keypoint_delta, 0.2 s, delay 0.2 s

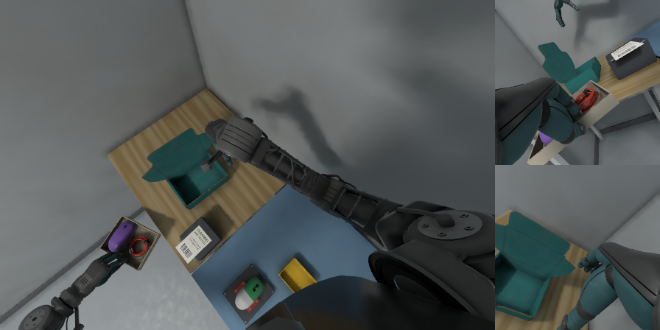R -83 530 262, 0 100 0, -53 0 85, 96, tips 15 -12 123, 21 106 124, 4 106 125, -13 107 122. L -466 792 -79, 22 91 35, -47 42 -78, 0, tips 16 -41 123, 22 -53 126, 5 -52 125, -12 -52 122. Base. Camera 855, 0 93 36, 100 0 0

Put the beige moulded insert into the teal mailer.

R498499502499500500499500500 L497498503501501500501501500t500472486i497521489m500509495r501505498 B502501499
